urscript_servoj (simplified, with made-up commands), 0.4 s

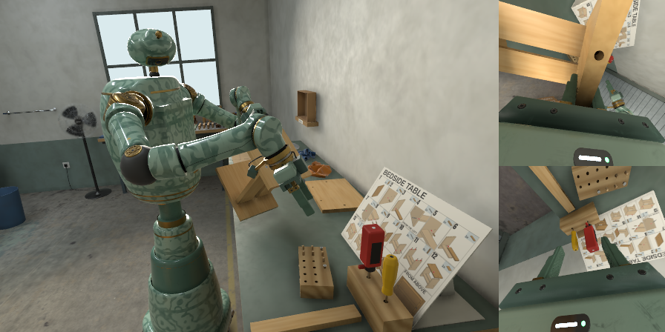R joints 60 54 -47 85 85 -89 48, 593 -404 1125, 50 0 -87, 0 100 0, 70. L joints 54 23 -48 126 79 -107 -26, 438 3 1199, 50 -53 -69, 50 -48 73, 18. Torso joints 463. Base. Camera 575 -1039 1443, -18 93 -32, 98 17 -7
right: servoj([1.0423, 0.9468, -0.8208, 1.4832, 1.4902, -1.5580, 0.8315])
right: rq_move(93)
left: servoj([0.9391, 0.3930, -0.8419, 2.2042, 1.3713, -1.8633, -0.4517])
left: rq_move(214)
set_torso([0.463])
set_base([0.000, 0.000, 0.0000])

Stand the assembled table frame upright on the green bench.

right: servoj([1.0402, 0.9505, -0.8201, 1.4886, 1.4914, -1.5574, 0.8332])
left: servoj([1.0605, 0.3234, -0.9617, 2.1743, 1.4129, -2.1383, 0.0140])
left: rq_move(254)
set_base([0.000, 0.000, -0.0003])
